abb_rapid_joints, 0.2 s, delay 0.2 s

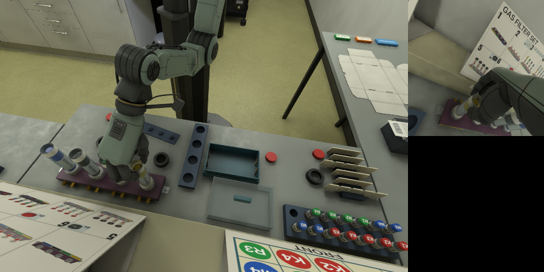R joints 71 24 95 -2 -81 1, 295 -603 159, -2 -1 -100, 29 -96 0, 27, tips 20 32 148, 31 78 150, 8 78 149, -14 51 67. Torso joints 755. Base. Camera 572 -648 622, -38 43 -82, 73 68 2
MoveAbsJ [71.3,23.5,94.5,-2.0,-80.9,0.8], vmax, fine, tool0;
g_MoveTo 27.0;
Set_thumb [19.7,31.6,148.5];
Set_index [30.5,77.7,149.7];
Set_middle [7.7,77.7,149.1];
Set_ring [-13.5,51.5,67.2];
Set_torso [755.0];
Set_base [0.0,0.0,0.0];

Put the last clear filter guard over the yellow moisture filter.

MoveAbsJ [71.3,23.4,94.3,-2.0,-80.6,0.8], vmax, fine, tool0;
g_MoveTo 29.1;
Set_thumb [19.6,30.6,148.5];
Set_index [30.6,78.7,149.7];
Set_middle [7.7,78.8,149.2];
Set_ring [-13.5,51.4,67.0];
Set_base [0.2,0.0,0.0];
